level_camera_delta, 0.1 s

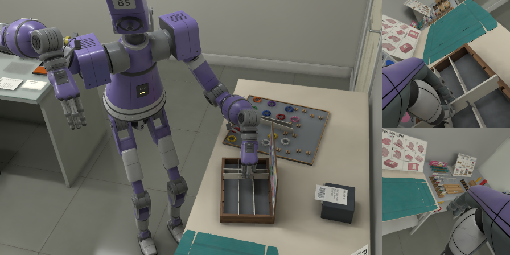R -388 826 1081, 0 100 0, 43 0 -90, 96, tips 15 -12 123, 21 106 124, 4 106 125, -13 107 122. L 143 1322 1281, 0 100 -9, 5 8 100, 0, tips 16 -40 124, 25 -52 125, 7 -53 125, -11 -43 56. Base. Camera 1397, -4 64 77, 100 6 0

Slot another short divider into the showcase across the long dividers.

R500500500 L500506501500501501500t503481492i497510496m498508496r500500500
